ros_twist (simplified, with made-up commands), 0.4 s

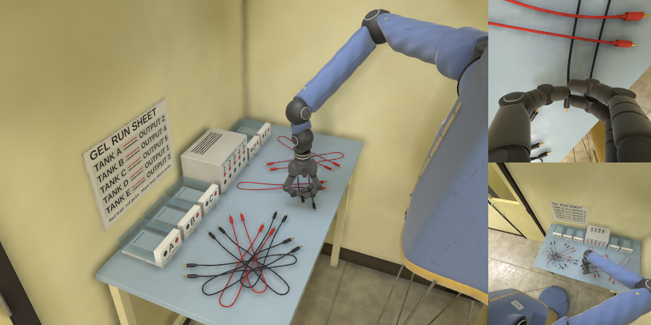R 576 -318 40, -5 -3 -100, -83 -56 6, 0, tips 0 -13 159, 15 7 159, -15 11 160. Base. Camera 136 843 1016, 43 -71 -55, -86 -51 -2

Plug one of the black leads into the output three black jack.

twist: {linear: {x: 0.018, y: -0.002, z: 0.061}, angular: {x: 0.00, y: 0.00, z: -0.02}}
gripper: {position: 0.000}
thumb: {thumb_x: 0.000, thumb_y: 0.000, thumb_z: 0.000}
index: {index_x: 0.000, index_y: 0.000, index_z: 0.000}
middle: {middle_x: 0.000, middle_y: 0.000, middle_z: 0.000}
cmd_vel: {linear: {x: 0.000, y: 0.000}, angular: {z: 0.000}}
